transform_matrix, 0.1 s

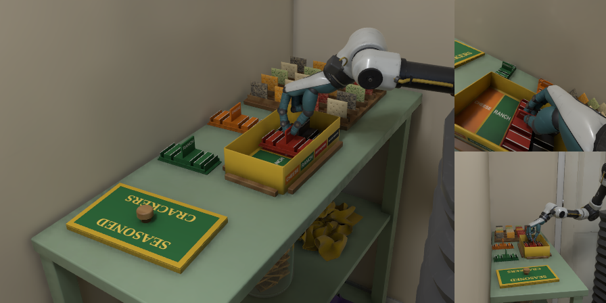R 432 -343 59, 17 22 -96, 96 -27 11, 0, tips 15 43 124, 23 55 125, 6 55 125, -10 43 56, -22 41 51. Base. Camera 186 629 589, 33 -80 -50, -93 -35 -5
matrix: 0.232 0.957 0.174 0.432 0.937 -0.268 0.223 -0.343 0.260 0.112 -0.959 0.059; gripper: 0.000; thumb: 0.015 0.043 0.124; index: 0.023 0.055 0.125; middle: 0.006 0.055 0.125; ring: -0.010 0.043 0.056; little: -0.022 0.041 0.051
base: 0.000 0.000 0.000

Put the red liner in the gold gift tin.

matrix: 0.233 0.957 0.175 0.431 0.937 -0.269 0.222 -0.345 0.260 0.113 -0.959 0.051; thumb: 0.023 0.089 0.091; index: 0.018 0.029 0.111; middle: 0.004 0.032 0.109; ring: -0.010 0.044 0.055; little: -0.021 0.041 0.051
